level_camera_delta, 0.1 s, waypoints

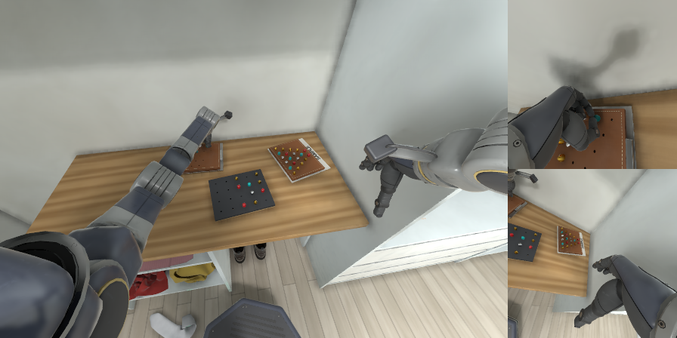R 246 323 235, 0 100 0, 18 0 98, 96, tips 15 -12 123, 21 106 124, 4 106 125, -13 107 122, -28 104 102. L -220 589 666, 0 100 0, 62 0 -78, 0, tips 17 -37 106, 19 -55 108, 6 -43 74, -10 -40 66, -21 -39 59. Base. Camera 620, 0 75 66, 100 0 0

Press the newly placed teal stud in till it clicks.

R500500500500500499500 L500500500500501500501t500496500i500504500m499499500r500500500l500500500 B500500500
